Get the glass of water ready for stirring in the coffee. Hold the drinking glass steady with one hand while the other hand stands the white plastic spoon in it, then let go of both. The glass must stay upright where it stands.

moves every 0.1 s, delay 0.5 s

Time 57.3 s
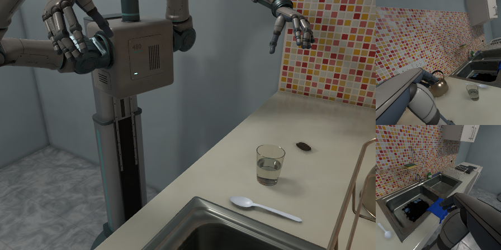C527 R461535408551586499479511403093t515490622i521603619m504605623r487605619l472601598e376549450 L574556487483587454454534582093t515510622i521397619m504395623r487394619l472398598e495498551

hold
Rt507504501i500503499m500501500
Rt534523501i501509496m500510498r500504498
Rt556553489i503523487m500522492r498514493l497504497
Rt551578469i505529479m500531485r497523486l494509493
Rt515586455i504526478m501534477r496529478l491515487
Rt485565461r497520483l492515485
Rt480533481i501503497m500509492l495506494
Rt489509496i499495506m500501499r499505495l498502498
Rt495494506i493473521m499478516r500494505l499499501
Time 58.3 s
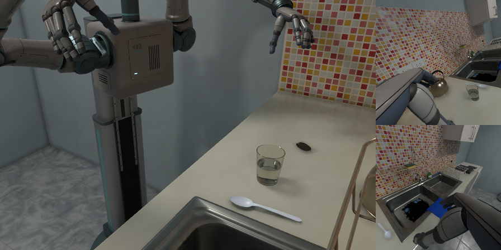C527 R461535408551586499479511403073t572538613i524625607m504627616r486619613l469606596e376549450 L574556487483587454454534582093t515510622i521397619m504395623r487394619l472398598e495498551

Rt491479512i491444527m499432522r502456523l501481514
Rt481466510i493426518m501405500r506411509l510443516
Rt470457499i498443505m503415471r508406478l516424495
Rt473464494m500454467l515437475
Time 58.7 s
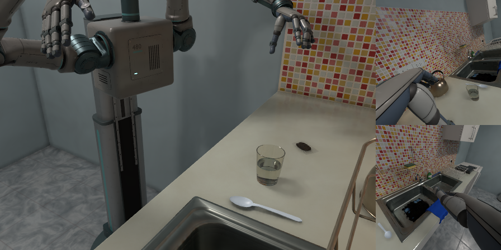C527 R461535408551586499479511403027t561600576i526637596m504648600r483639595l461618584e376548450 L574556487483587454454534582093t515510622i521397619m504395623r487394619l472398598e495498551

Rt481477493i500491498m501483480l513471474
Rt492491498i500496499m501496492l507493487
Rt496496498i499499500r500497493l503498493
R501501500500498500500i500497499m500499498r500498493l502498495
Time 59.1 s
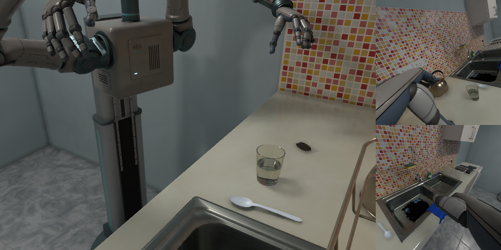C527 R461535408551586499479511403000t545575588i517572623m506567617r487573616l467580603e376549450 L574556487483587454454534582093t515510622i521397619m504395623r487394619l472398598e495498551

R503503499500496500500i501496499r500499495l501499496
R505505498501492500500
R508508498502488500500
R510510498502485499500i500499500
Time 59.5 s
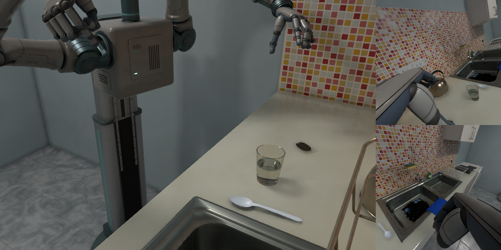C527 R461535408551586499479511403000t523547582i517554620m506537588r491533584l479534576e376549450 L574556487483587454454534582093t515510622i521397619m504395623r487394619l472398598e495498551

R511512497501483499500
R512512497501482499500
R513512498502481499500
R513512498502482499500
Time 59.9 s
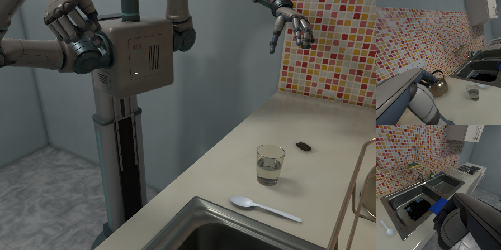C527 R462536408551586504488512401000t522545580i518550619m506536587r491532578l481532571e376550450 L574556487483587454454534582093t515510622i521397619m504395623r487394619l472398598e495498551

R513513497502482499500
R513513497501481499500
R513513498501482498500
R514514498500482497500
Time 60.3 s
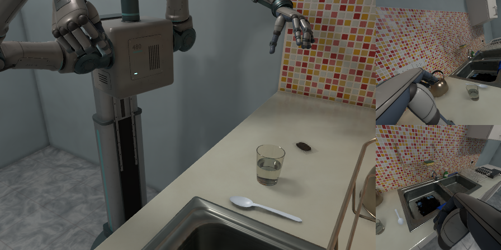C527 R467541408548585519514515402000t522545580i518550619m506536587r491532578l481532571e376552449 L574556487483587454454534582093t515510622i521397619m504395623r487394619l472398598e495498551

R515515498500482497500
R515515498499482496500
R515515498499482494500
R516516498498483493500
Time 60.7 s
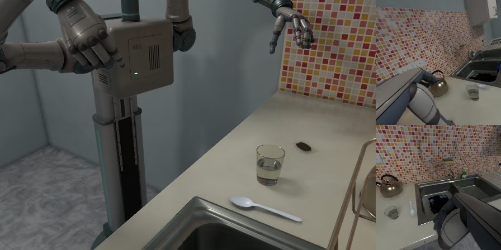C527 R473547407542584534540517410000t522545580i518550619m506536587r491532578l481532571e378552448 L574556487483587454454534582093t515510622i521397619m504395623r487394619l472398598e495498551

R516516498498484492500
R517517498497484491500
R517518498496485489500
R518519498496487488500
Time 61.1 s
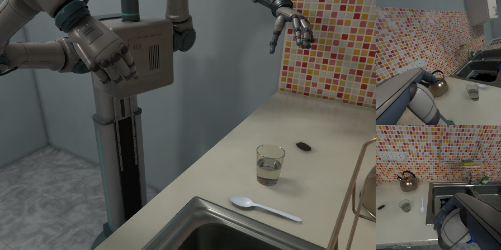C527 R480554407535582546566513426000t522545580i518550619m506536587r491532578l481532571e381552446 L574556487483587454454534582093t515510622i521397619m504395623r487394619l472398598e495498551

R518519499495488487500
R520521499493489487500
R522523499492490486500
R524525499491492486500e508513494
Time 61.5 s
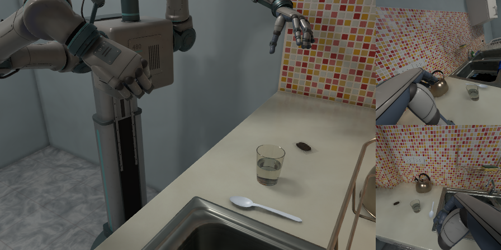C527 R486560406534579551581502442000t522545580i518550619m506536587r491532578l481532571e384553444 L574556487483587454454534582093t515510622i521397619m504395623r487394619l472398598e495498551

R524526498489496486500
R525527499488499486500
R526527500487502487500
R526528500485505490500
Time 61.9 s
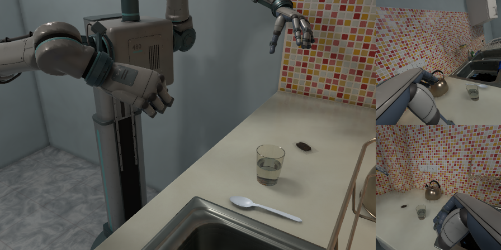C527 R495569406540576551589482458000t522545580i518550619m506536587r491532578l481532571e387556442 L574556487483587454454534582093t515510622i521397619m504395623r487394619l472398598e495498551

R526526501484507493500
R525525501484508497500
R524523501484510500500
R522521501485510501500
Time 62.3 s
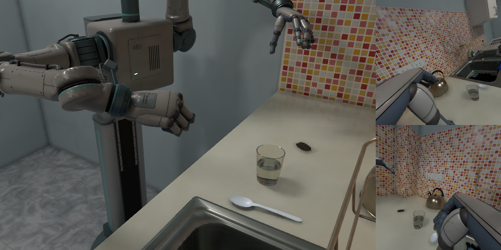C527 R506580405553574541584457467000t522545580i518550619m506536587r491532578l481532571e389561440 L574556487483587454454534582093t515510622i521397619m504395623r487394619l472398598e495498551

R520518501486510502500
R520519501487510502500
R522522501487510502500
R521527497488509503500
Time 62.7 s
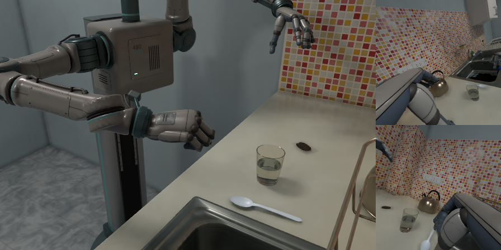C527 R518592404562576518577444470000t522545580i518550619m506536587r491532578l481532571e392563439 L574556487483587454454534582093t515510622i521397619m504395623r487394619l472398598e495498551

R517530491491508502500
R514532490495505501500
R510529490498502501500
R507522493
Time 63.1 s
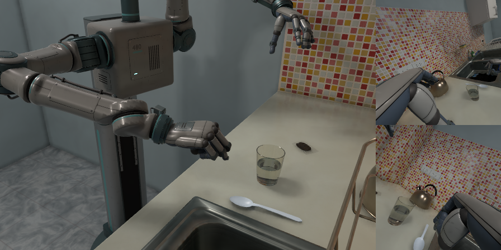C527 R527601405561579493575440471000t522545580i518550619m506536587r491532578l481532571e401553437 L574556487483587454454534582093t515510622i521397619m504395623r487394619l472398598e495498551

R504510497
hold
hold
R499500500
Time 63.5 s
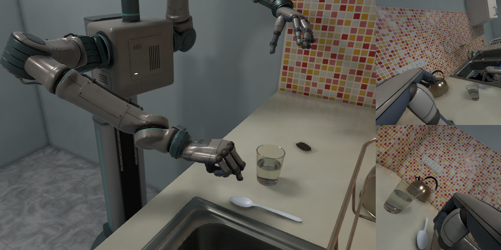C527 R534614401558579479574439472000t522545580i518550619m506536587r491532578l481532571e414552435 L574556487483587454454534582093t515510622i521397619m504395623r487394619l472398598e495498551

R500501500
R501503500
R502505500499500500500
R502505500
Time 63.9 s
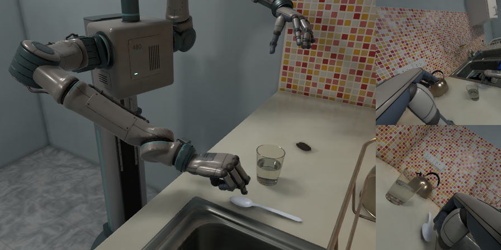C527 R535618400557579478574439472000t522545580i518550619m506536587r491532578l481532571e416554434 L574556487483587454454534582093t515510622i521397619m504395623r487394619l472398598e495498551

R502505500
R502505500
R502506500
R501505500
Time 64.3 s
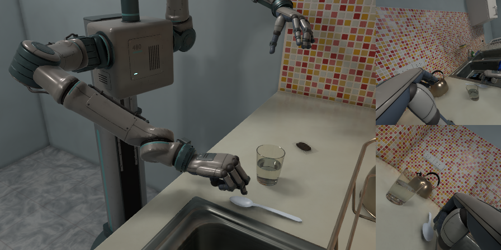C527 R535619400557579478574439472000t522545580i518550619m506536587r491532578l481532571e416554434 L574556487483587454454534582093t515510622i521397619m504395623r487394619l472398598e495498551

R500505500
R500506500
R500506500
R500505500
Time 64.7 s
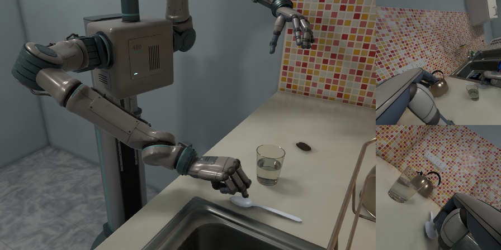C527 R536621400557579478574438472000t522545580i518550619m506536587r491532578l481532571e418556434 L574556487483587454454534582093t515510622i521397619m504395623r487394619l472398598e495498551

R500505500
R500506500
R500506499
R500500500
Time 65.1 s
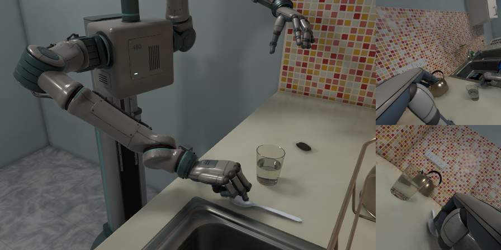C527 R537624400557579478574438472000t522545580i518550619m506536587r491532578l481532571e418557434 L574556487483587454454534582093t515510622i521397619m504395623r487394619l472398598e495498551

Rt499500500
R500500499
hold
hold
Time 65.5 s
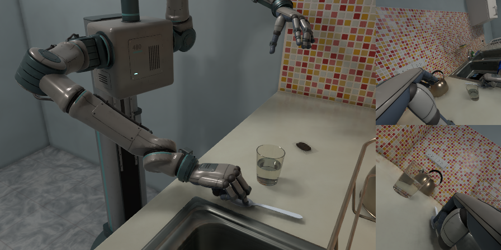C527 R537625400558579478574438472000t522545580i518550619m506536587r491532578l481532571e419558433 L574556487483587454454534582093t515510622i521397619m504395623r487394619l472398598e495498551

hold
hold
hold
R500501501500501500500
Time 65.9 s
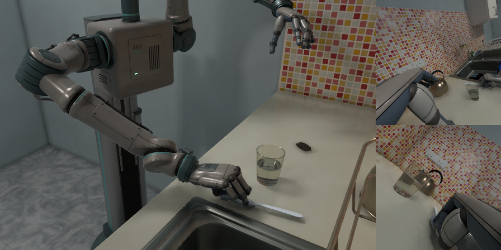C527 R537625400557579478574438472000t521545580i518550619m506536587r491532578l481532571e419558434 L574556487483587454454534582093t515510622i521397619m504395623r487394619l472398598e495498551

R499502504500504500500
R499501507500507499500
R498501511500511499500
R497501514500515500500
